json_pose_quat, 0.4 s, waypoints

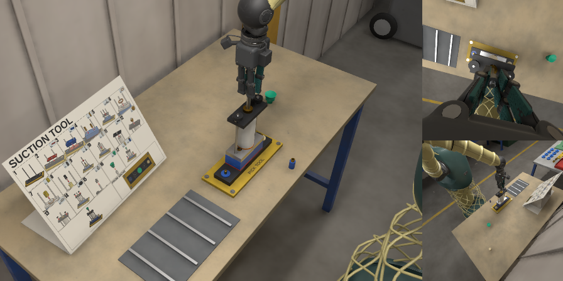R 658 3 295, 0 -1 -100, -22 -97 1, 18. Base. Camera 345 961 1058, 29 -66 -69, -91 -41 1
{"arm": {"position": [0.658, 0.003, 0.295], "rotation": [0.003, 0.994, -0.113, 0.000], "gripper": 0.018}, "base": [0.000, 0.000, 0.000]}

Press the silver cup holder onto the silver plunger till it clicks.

{"arm": {"position": [0.658, 0.003, 0.286], "gripper": 0.000}}
